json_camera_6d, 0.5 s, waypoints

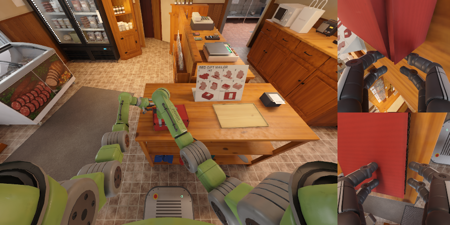R -41 47 773, -1 50 87, 13 86 -49, 57, tips 19 -37 147, 18 36 146, -18 36 146, -18 -39 146. L -111 -54 903, 66 12 75, -70 46 55, 26, tips 18 21 147, 18 -21 147, -18 -20 146, -18 21 146. Base. Head 0 52. Camera 1604, 0 -62 -79
{"right": {"position": [-0.041, 0.047, 0.773], "rotation": [0.992, -0.103, 0.075, 0.126, 0.863, -0.490], "gripper": 0.057, "thumb": [0.019, -0.037, 0.147], "index": [0.018, 0.036, 0.146], "middle": [-0.018, 0.036, 0.146], "ring": [-0.018, -0.039, 0.146]}, "left": {"position": [-0.111, -0.054, 0.903], "rotation": [0.279, 0.880, -0.384, -0.701, 0.459, 0.546], "gripper": 0.026, "thumb": [0.018, 0.021, 0.147], "index": [0.018, -0.021, 0.147], "middle": [-0.018, -0.020, 0.146], "ring": [-0.018, 0.021, 0.146]}, "base": [0.000, 0.000, 0.000], "head": [0.000, 0.902]}

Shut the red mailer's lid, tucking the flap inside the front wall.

{"right": {"position": [-0.041, 0.062, 0.785], "rotation": [0.992, -0.101, 0.079, 0.127, 0.832, -0.540], "gripper": 0.060, "thumb": [0.018, -0.037, 0.147], "index": [0.018, 0.038, 0.146], "middle": [-0.018, 0.038, 0.146], "ring": [-0.018, -0.038, 0.146]}, "left": {"position": [-0.111, -0.054, 0.902], "rotation": [0.278, 0.881, -0.383, -0.701, 0.459, 0.546], "gripper": 0.026, "thumb": [0.019, 0.021, 0.147], "index": [0.018, -0.021, 0.147], "middle": [-0.018, -0.021, 0.146], "ring": [-0.018, 0.021, 0.146]}, "base": [0.000, 0.000, 0.000], "head": [0.001, 0.902]}
